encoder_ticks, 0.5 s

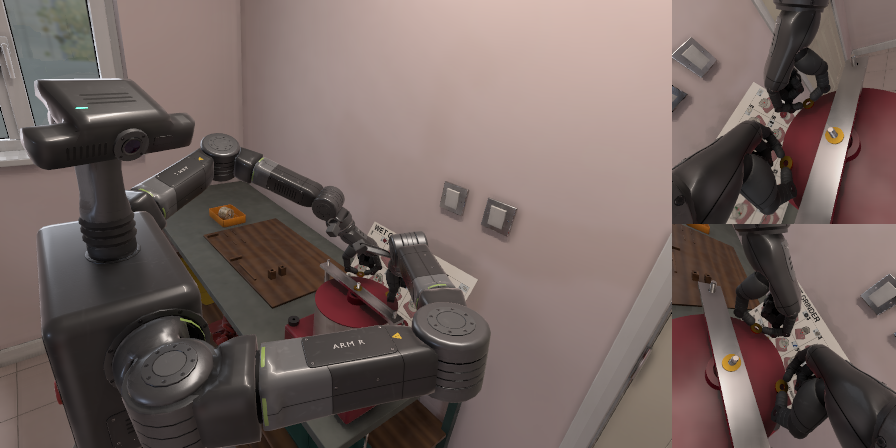R joints 96 27 -97 84 84 -50 20, 565 -35 256, 0 0 -100, 75 66 0, 7, tips 18 31 106, 18 62 108, 7 45 65, -10 42 58, -22 41 52. L joints 109 31 -117 89 95 -38 20, 560 80 255, 0 0 -100, -78 63 0, 7, tips 18 -31 107, 18 -62 108, 6 -45 65, -10 -41 58, -21 -41 53. Torso joints 382. Base. Camera -46 -549 812, 56 71 -43, 80 -59 8
3140,2359,941,3006,3002,1475,2275,7,18,31,106,18,62,108,7,45,65,-10,42,58,-22,41,52,3291,2396,713,3056,3132,1616,2276,7,18,-31,107,18,-62,108,6,-45,65,-10,-41,58,-21,-41,53,382,0,0,2048

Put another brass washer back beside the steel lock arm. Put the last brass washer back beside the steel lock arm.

3166,2499,1001,3129,3100,1415,2125,3,18,33,105,19,58,106,7,45,65,-10,41,58,-21,41,52,3330,2542,775,3157,3226,1535,2084,0,18,-34,105,19,-58,106,6,-45,65,-11,-42,58,-21,-41,52,382,0,0,2048
